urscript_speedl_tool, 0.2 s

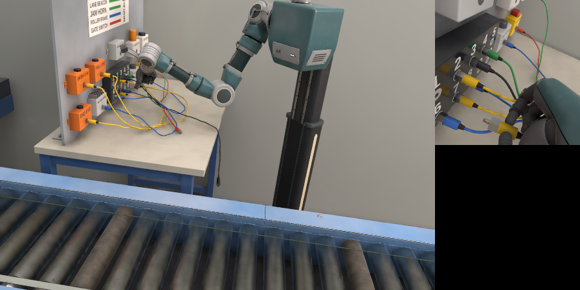R -292 513 1566, -33 94 9, 8 -7 99, 2, tips 18 34 107, 18 57 109, 7 45 62, -10 43 55, -22 42 50. Base. Camera 1486, 4 43 90, 100 -9 0

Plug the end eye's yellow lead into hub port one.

speedl(in_tool([0.065, 0.011, 0.049, 0.09, -0.02, 0.16]), a=5)
rq_move(253)
set_thumb([0.005, 0.027, -0.020])
set_index([0.005, -0.023, -0.023])
set_middle([0.000, 0.000, 0.000])
set_ring([0.000, 0.000, 0.000])
set_little([0.000, 0.000, 0.000])
set_base([0.000, 0.000, 0.00])
